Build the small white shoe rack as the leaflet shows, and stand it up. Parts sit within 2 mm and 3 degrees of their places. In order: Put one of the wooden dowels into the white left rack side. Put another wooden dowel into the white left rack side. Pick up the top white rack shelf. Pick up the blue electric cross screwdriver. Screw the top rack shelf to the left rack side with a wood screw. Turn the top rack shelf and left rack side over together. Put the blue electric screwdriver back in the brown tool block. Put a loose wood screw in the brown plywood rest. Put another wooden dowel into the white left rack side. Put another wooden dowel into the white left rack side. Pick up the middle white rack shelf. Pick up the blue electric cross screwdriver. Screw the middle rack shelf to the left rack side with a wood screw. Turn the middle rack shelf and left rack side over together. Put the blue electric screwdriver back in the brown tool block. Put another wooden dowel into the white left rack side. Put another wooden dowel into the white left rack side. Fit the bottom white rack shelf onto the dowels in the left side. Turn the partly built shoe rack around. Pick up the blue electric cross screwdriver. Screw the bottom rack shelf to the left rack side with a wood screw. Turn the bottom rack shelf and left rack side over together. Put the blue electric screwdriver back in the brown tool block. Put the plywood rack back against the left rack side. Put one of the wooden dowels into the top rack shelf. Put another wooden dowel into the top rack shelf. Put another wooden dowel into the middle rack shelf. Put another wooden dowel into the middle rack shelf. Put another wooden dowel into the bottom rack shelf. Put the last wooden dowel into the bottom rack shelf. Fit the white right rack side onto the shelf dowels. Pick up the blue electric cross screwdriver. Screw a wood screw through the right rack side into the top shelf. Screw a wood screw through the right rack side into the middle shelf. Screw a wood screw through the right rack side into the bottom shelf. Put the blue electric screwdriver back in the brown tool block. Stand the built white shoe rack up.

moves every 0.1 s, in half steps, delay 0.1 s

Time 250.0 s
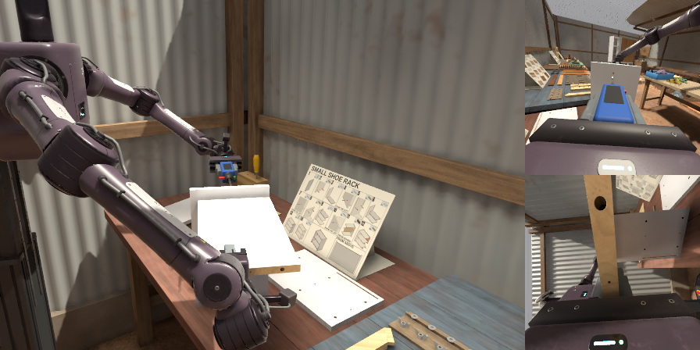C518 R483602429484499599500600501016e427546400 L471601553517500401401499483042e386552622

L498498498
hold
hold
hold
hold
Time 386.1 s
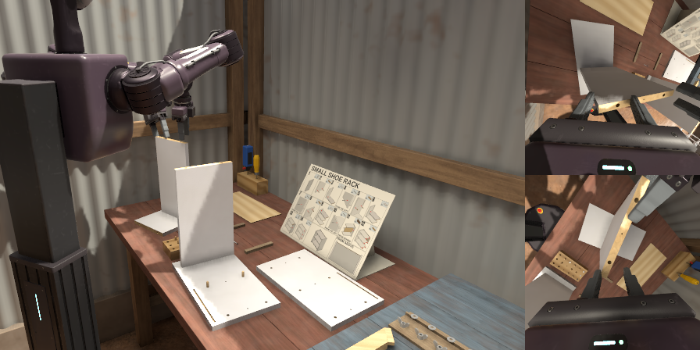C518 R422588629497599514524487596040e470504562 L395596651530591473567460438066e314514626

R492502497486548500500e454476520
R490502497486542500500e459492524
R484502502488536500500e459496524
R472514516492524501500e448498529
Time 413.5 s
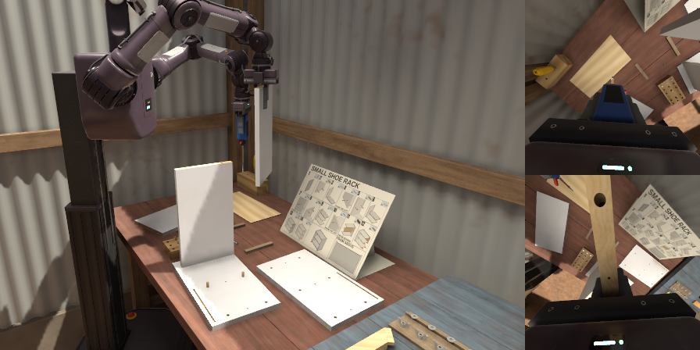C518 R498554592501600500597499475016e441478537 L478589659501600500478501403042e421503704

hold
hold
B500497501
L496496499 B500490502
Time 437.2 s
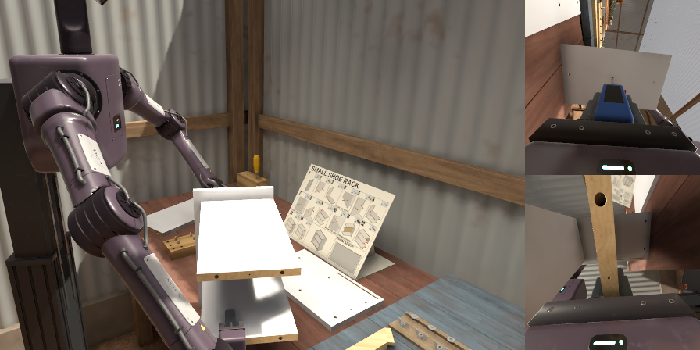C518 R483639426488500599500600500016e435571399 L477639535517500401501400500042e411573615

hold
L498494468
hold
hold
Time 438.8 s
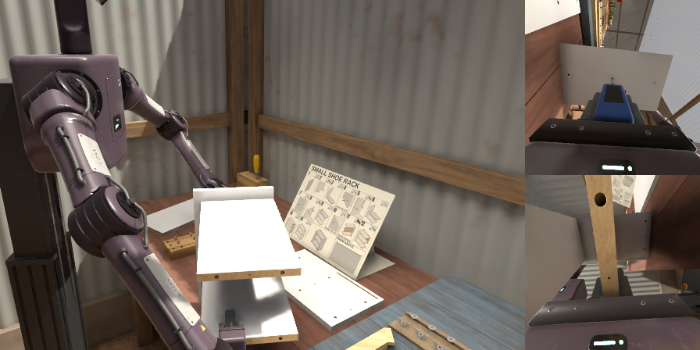C518 R483639426488500599500600500016e435571399 L477639533517500401501400500042e412573615

L498492468
hold
hold
L496494470
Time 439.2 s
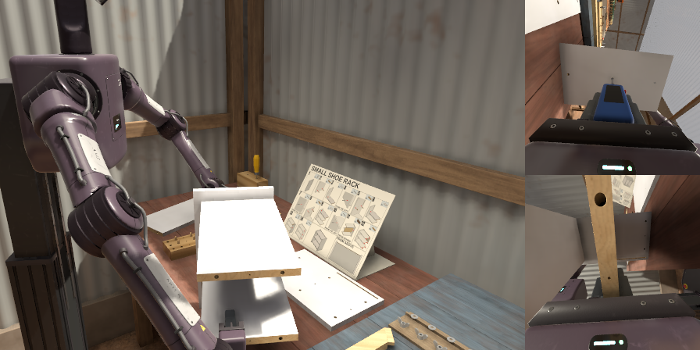C518 R483639426488500599500600500016e435571399 L477638533517500401501400500042e412573615

L496494468
hold
L498494470
L498494468
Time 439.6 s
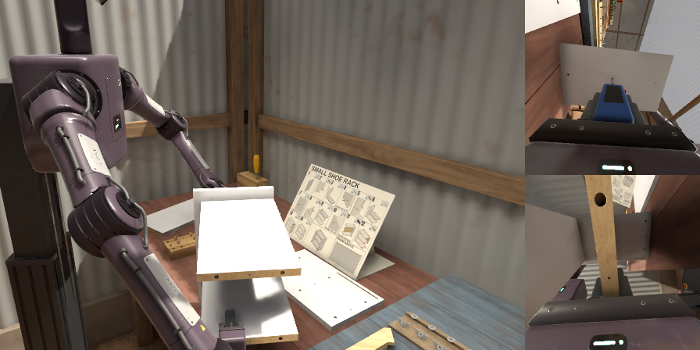C518 R483639426488500599500600500016e435571399 L477639533517500401501400500042e412573614

hold
hold
hold
hold
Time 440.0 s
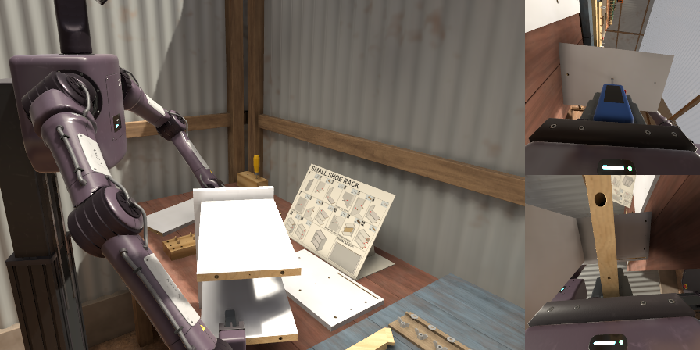C518 R483639426488500599500600500016e435571399 L477639532517500401501400500042e412573614

L498494468
hold
hold
hold
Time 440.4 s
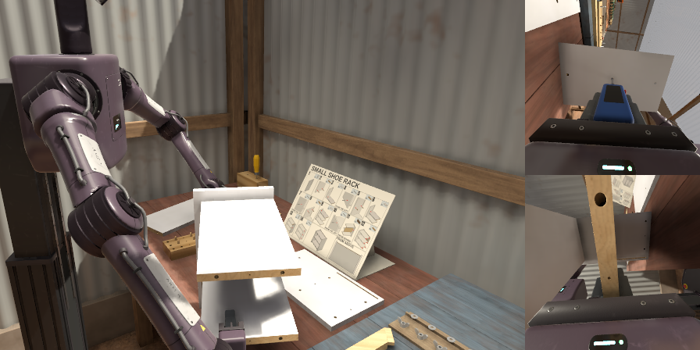C518 R483639426488500599500600500016e435571399 L477639532517500401501400500042e412573614

L498494468
hold
hold
L498494468
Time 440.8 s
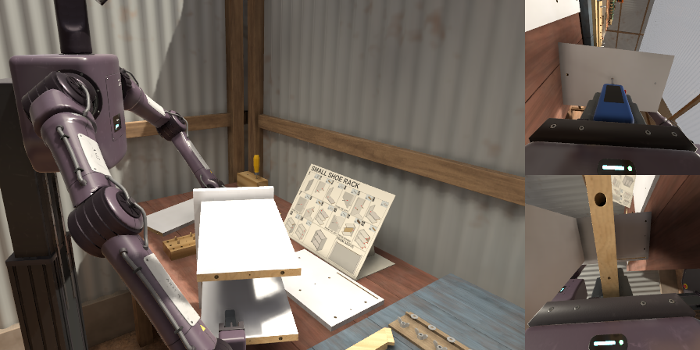C518 R483639426488500599500600500016e435571399 L477639532517500401502400500042e412574614

hold
hold
L498494468
hold
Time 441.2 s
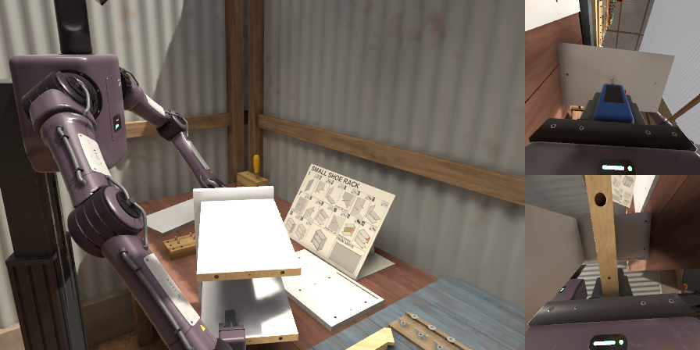C518 R483639426488500599500600500016e435571399 L477639531517500401501400500042e412574614

hold
L498492468
hold
L498494468
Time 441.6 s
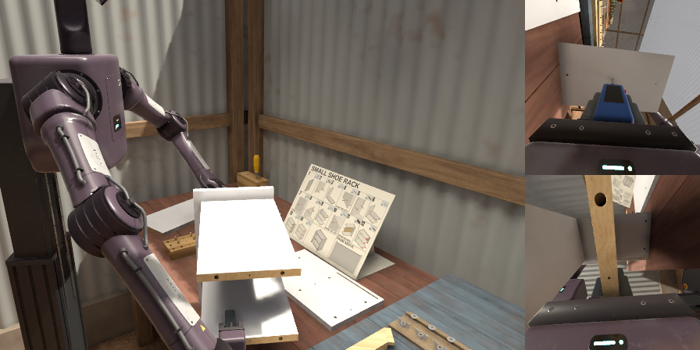C518 R483639426488500599500600500016e435571399 L478639531517500401502400500042e412573614

hold
L496494468
hold
L498494468
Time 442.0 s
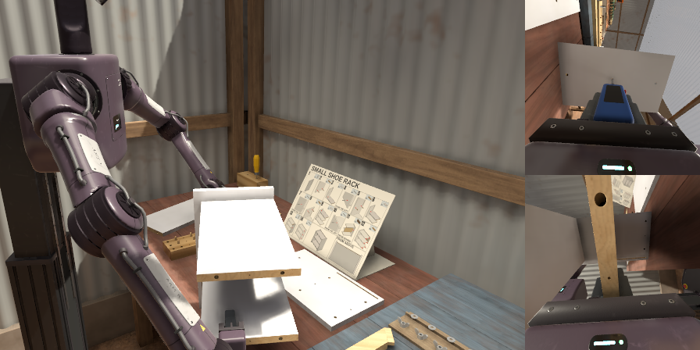C518 R483639426488500599500600500016e435571399 L477639531517500401502400500042e412574614

L498494468
hold
hold
hold
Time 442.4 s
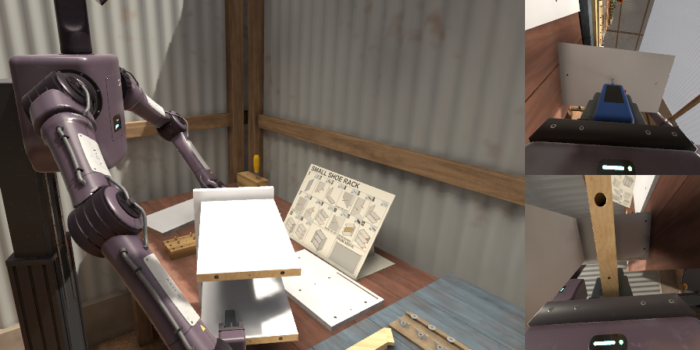C518 R483639426488500599500600500016e435571399 L478639531517500401502400501042e412574614

hold
hold
hold
L498492468
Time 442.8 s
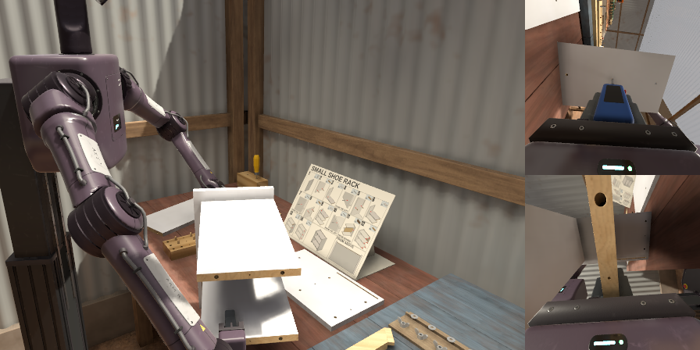C518 R483639426488500599500600500016e435571399 L478639531517500401502400500042e412574614

hold
hold
L496494470
hold
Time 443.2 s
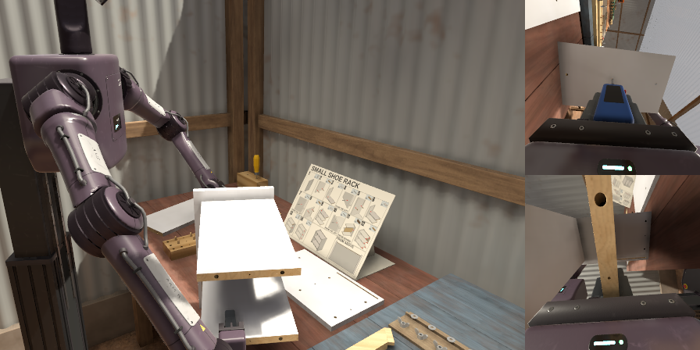C518 R483639426488500599500600500016e435571399 L478639530517500401502400500042e412574614

hold
hold
hold
hold
L498494468
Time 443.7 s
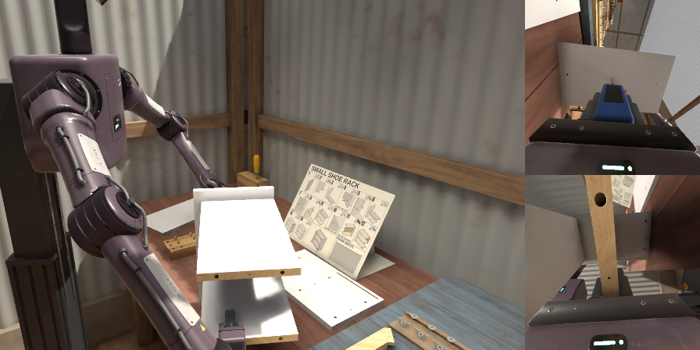C518 R483639426488500599500600500016e435571399 L478639530517500401502400500042e412574614

hold
hold
hold
hold
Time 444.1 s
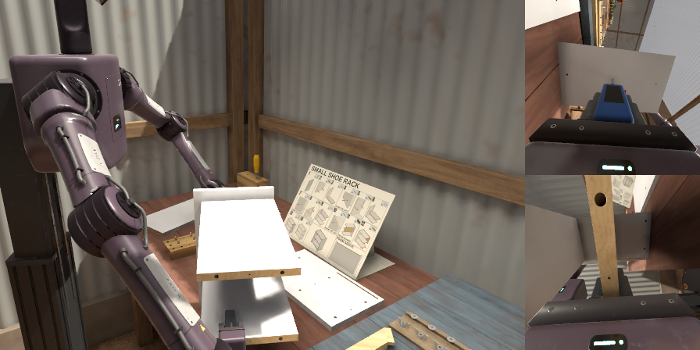C518 R483639426488500599500600500016e435571399 L478639530517500401502400501042e412574614

hold
hold
hold
hold
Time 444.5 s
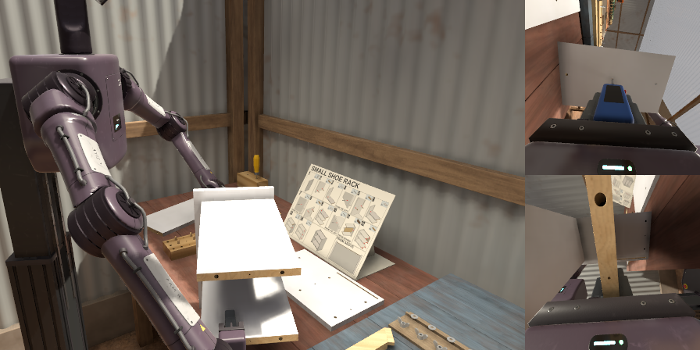C518 R483639426488500599500600500016e435571399 L478639530517500401502400501042e412574614

hold
hold
hold
hold
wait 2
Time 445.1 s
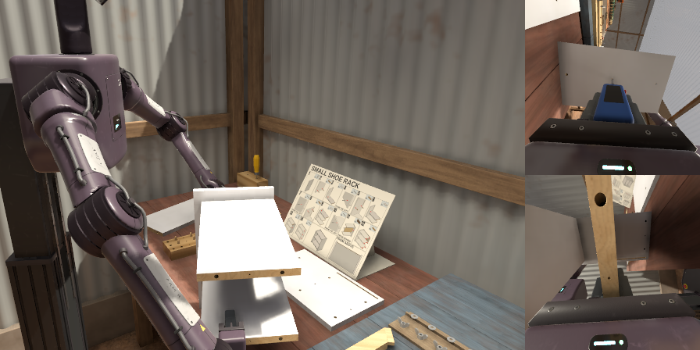C518 R483639426488500599500600500016e435571399 L478639530517500401502400501042e412574614

hold
hold
hold
hold
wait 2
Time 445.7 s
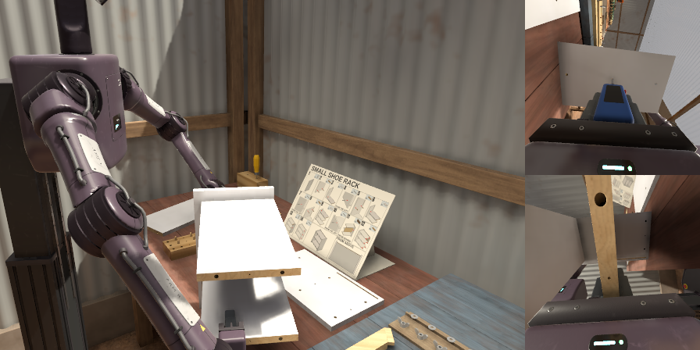C518 R483639426488500599500600500016e435571399 L478639530517500401502400501042e412574614

hold
hold
hold
hold
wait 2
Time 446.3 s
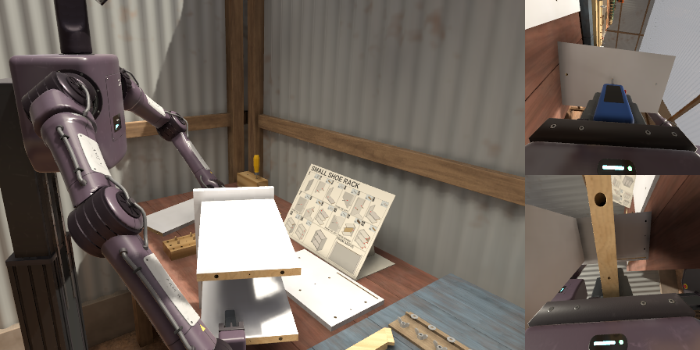C518 R483639426488500599500600500016e435571399 L478639530517500401502400501042e412574614

hold
hold
hold
hold
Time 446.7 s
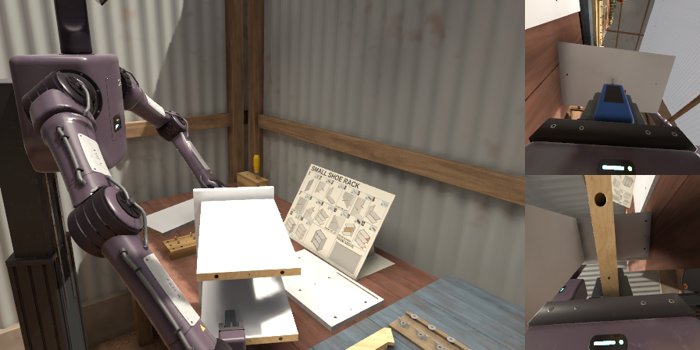C518 R483639426488500599500600500016e435571399 L478639530517500401502400501042e412574614

hold
hold
hold
hold
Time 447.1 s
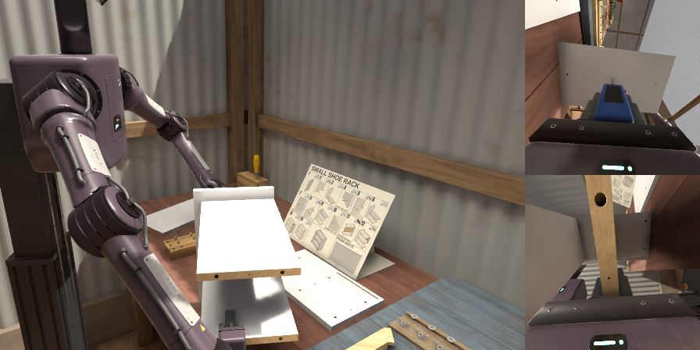C518 R483639426488500599500600500016e435571399 L478639530517500401502400501042e412574614

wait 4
L493492481
L492492497
L491494509
L491494521
L490494532
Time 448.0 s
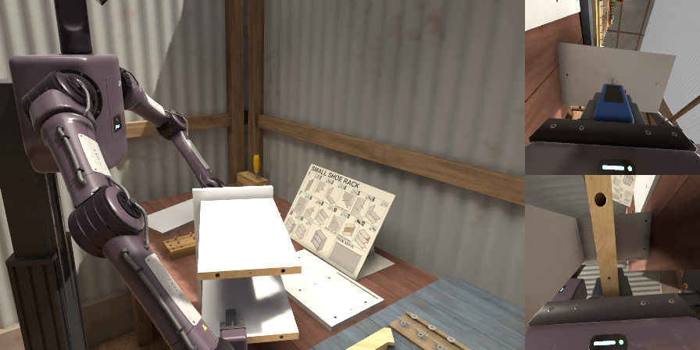C518 R483639427486500599500600500016e435571399 L477638532517500401501400500042e412573615

L494492541
L503480552
L515462552
L537428537
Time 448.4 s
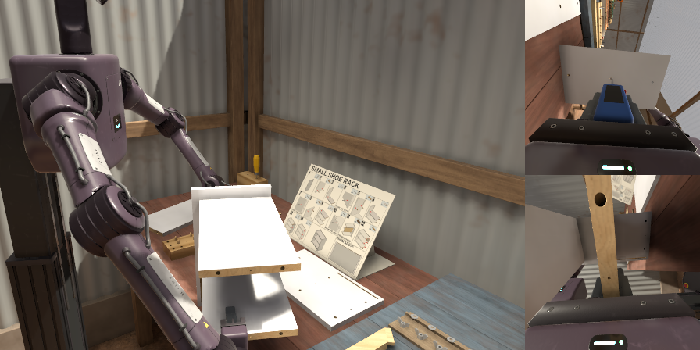C518 R483639429485499599500600501016e435571399 L477636542516500401500400500042e409569619

L553402519
L562388512
L564386511
L560390510
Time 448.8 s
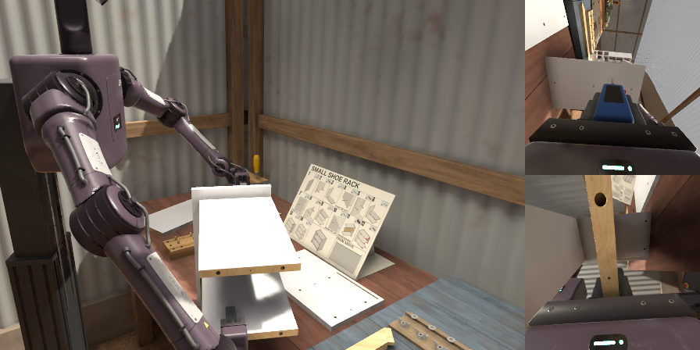C518 R482639429485499599500600501016e435571399 L488618546516500401500400500042e411561622

L554398511
L546412510
R493498509 L536430509
R494490513495498497500 L525448507
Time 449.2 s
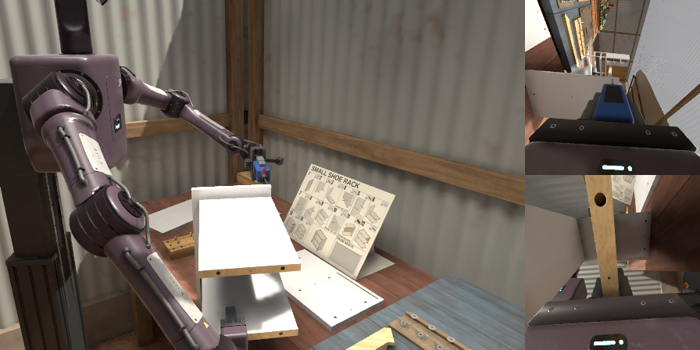C518 R483639429485499599500600501016e435571399 L502595548516500401500400500042e414553624

R493480519491498495500 L517464504
R494464529485498494500 L506480503
R493448535481496495500
R497442537479496493500
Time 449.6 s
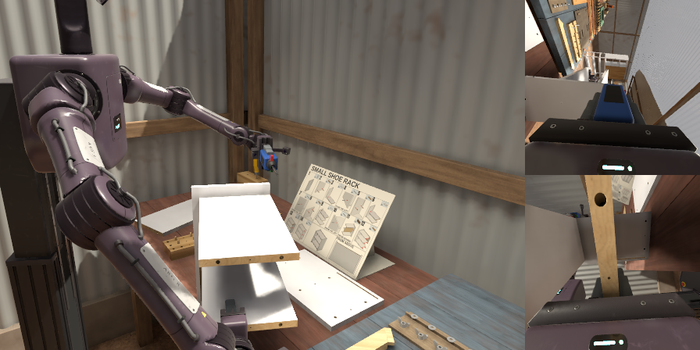C518 R482635432485506599501600495016e433562392 L505589548516500401500400500042e416552624

R503444534479494493500
R510448529479494493500
R520450526479494493500
R525450523479494491500
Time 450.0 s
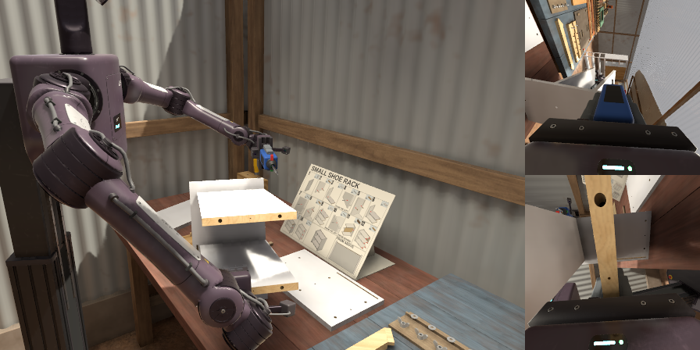C518 R483624440480523595505597477016e434543385 L505589549516500401500400500042e415552624

R528450524477492491500e519452509
R528452528477492491500e520464513
R526454529476492489500e520468515
R524458527476492489500e518472516
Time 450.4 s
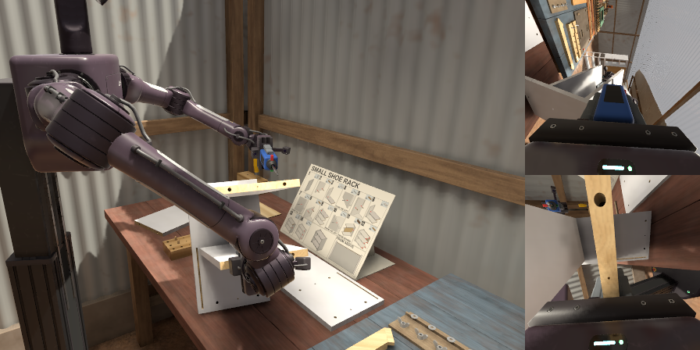C518 R489613447471544585514590459016e441528389 L505589548516500401500400500042e416551624

R520462530478490489500e521474517
R514466530478492489500e516480516
R509466533478492487500e510482515
R501470536478492487500e508486511
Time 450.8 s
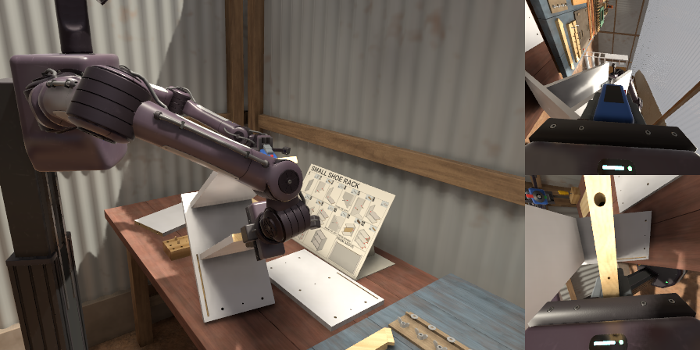C518 R492606453466559573525581446016e444523392 L505588548516500401500400500042e416551624

R490476544478494487500e503498506
R483478551478494485500e502500502
R474484558480496487500e505498503
R465488565480498489500e512496512
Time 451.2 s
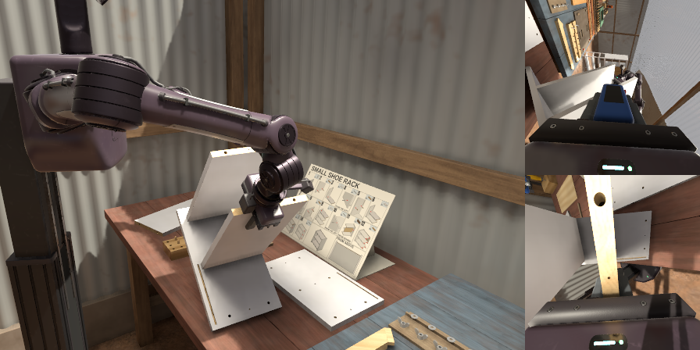C518 R489600465470579554538562431016e445519393 L505589549516500401500400500042e416552624

R460492572482500488500e517490518
R456496575484500490500e526488529
R454498579489498493500e539492545
R453498583493496495500e544492556
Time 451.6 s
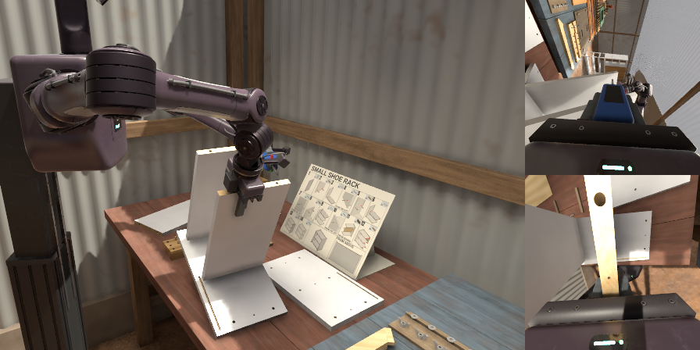C518 R481601480483593532544536418016e451515401 L505589549516500401500400500042e416552624

R451500585493496495500e547492566
R451502583493498495500e545490575
R456506577495498493500e539496577
R461508570495498491500e533500578
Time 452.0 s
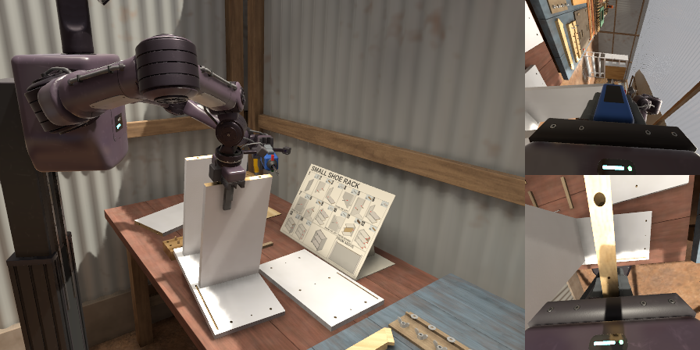C518 R472605497491599513547516413016e463511422 L506589548516500401500400500042e415551624

R467508557497498492500e524502569
R474506542499498496500e513506553
R478506531501498496500e508508543
R481508527501498494500e507510537
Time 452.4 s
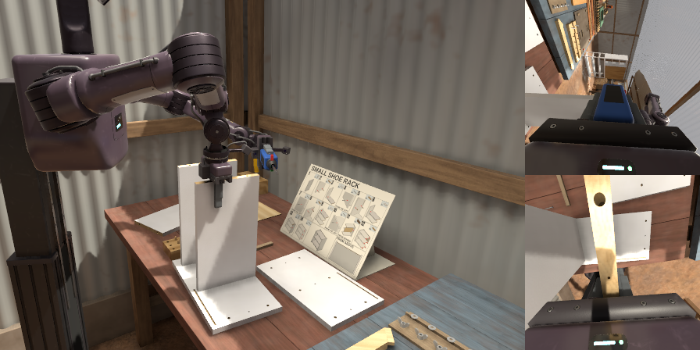C518 R466610508497600501548502413016e468511441 L505589549516500401500400500042e415552624

R485508522503500495500e504510530
R488510516502500498500e503510524
R493510505500500500500e502510516
R494512501e501508508
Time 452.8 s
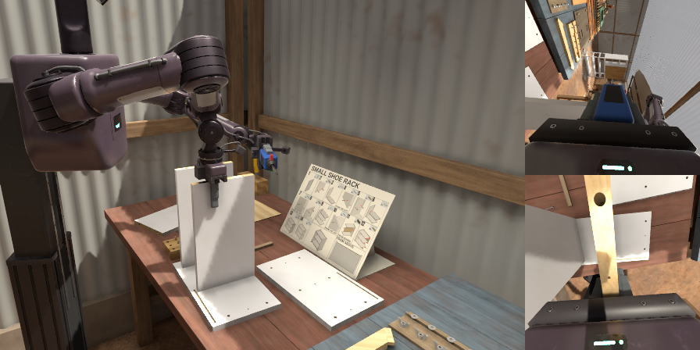C518 R464612513501600500549500413016e469512446 L505588548516500401500400500042e416551624

hold
hold
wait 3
L498496498
hold
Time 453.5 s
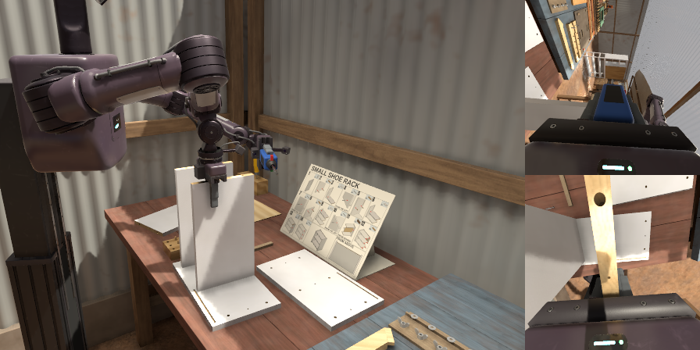C518 R464612513501600500549500413016e469512446 L505589548516500401500400500042e416552624

hold
R498496500500500498500
hold
hold
hold
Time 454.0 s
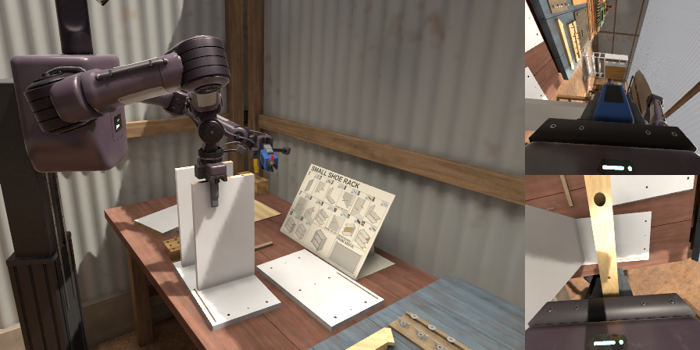C518 R464612514500600500549500413016e469512446 L505589549516500401500400500042e416552624

hold
R495494497502500498500
hold
hold
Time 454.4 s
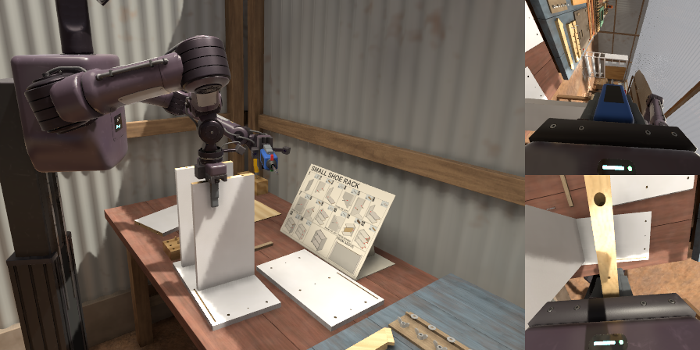C518 R464612513500600500549500413016e469512446 L505589549516500401500400500042e415552624

hold
R497498496500500500520
hold
hold
R497498496
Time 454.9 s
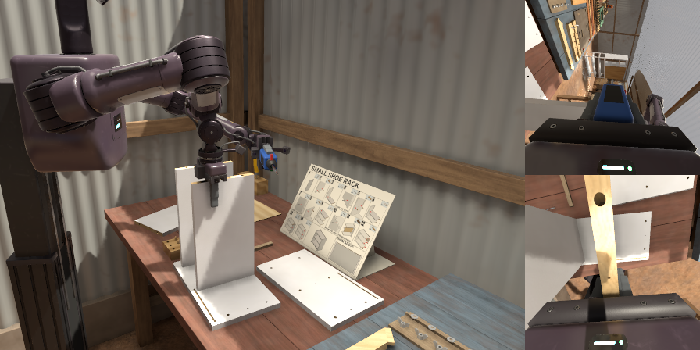C518 R464612513500600500548500412016e469512446 L505588548516500401500400500042e415552624

hold
R497500494
R497492494
R497472492
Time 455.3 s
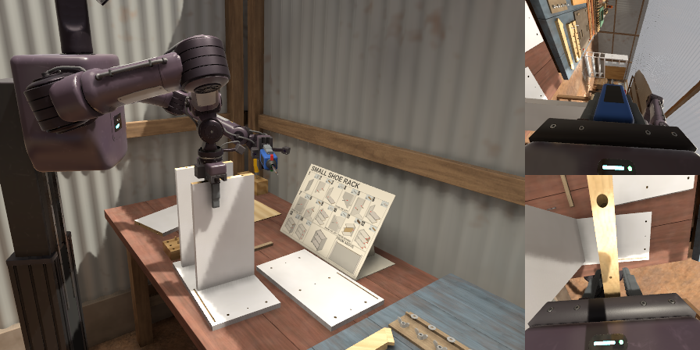C518 R463611514500600500549500413036e469511446 L505589549516500401500400500042e415552624

R497450494
R497434494
R497426496498498502500
R502424498e477444495 L498496498
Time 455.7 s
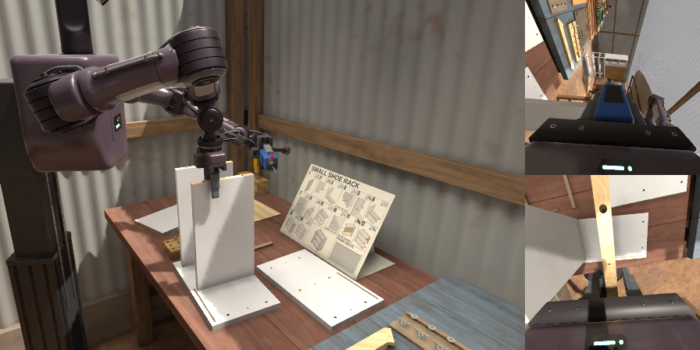C518 R463600513500600500549500413036e466505443 L505589548516500401500400500042e416552624

R504420499500500500500e469432496
R500408498e463430495
R498416498e461436495
R495454497e476464501
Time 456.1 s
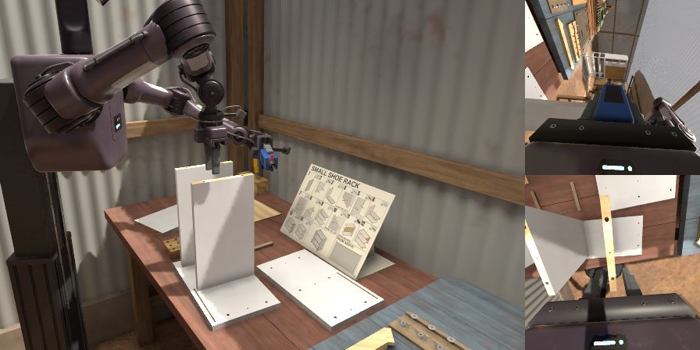C518 R464584513500600500549500413036e461493441 L505588549516500401500400500042e416552624

R497488496
hold
hold
hold
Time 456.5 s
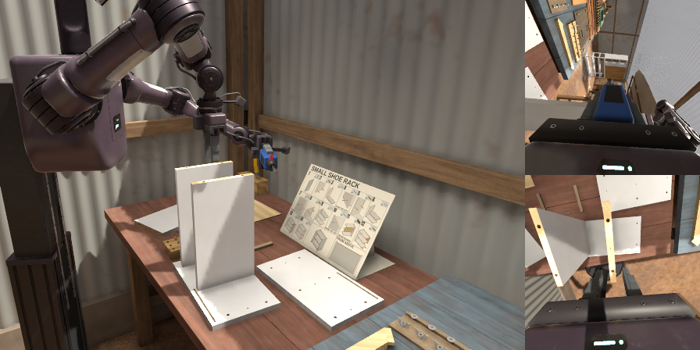C518 R464578513500600500549500413036e457488441 L505589549516500401500400500042e416552624

hold
B500503500
B501510500
B502519500
